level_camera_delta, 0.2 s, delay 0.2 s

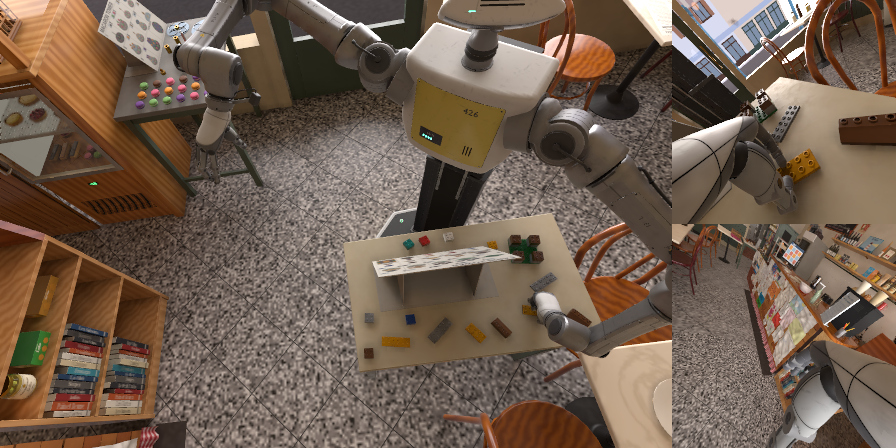R -360 712 569, 0 100 0, -58 0 -82, 104, tips 9 -10 133, 25 112 135, 6 113 135, -11 113 131. L 553 1257 280, 0 100 0, -11 0 -99, 5, tips 17 -35 122, 18 -66 124, 7 -47 77, -11 -44 68. Base. Camera 1268, -10 88 46, 99 11 0

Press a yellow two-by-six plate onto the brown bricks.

R500500500m500500500 L500475501500500500495t500497499i500503499m500500497r500499497
